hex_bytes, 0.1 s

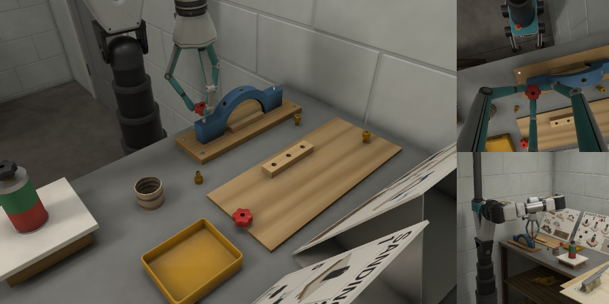R -73 408 688, 1 100 0, 100 -1 -8, 29, tips 0 -21 198, 19 10 199, -17 11 199. Camera 517, -2 62 79, 100 4 0

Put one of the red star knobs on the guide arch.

801800800800800800EB6800800800800800800800800800
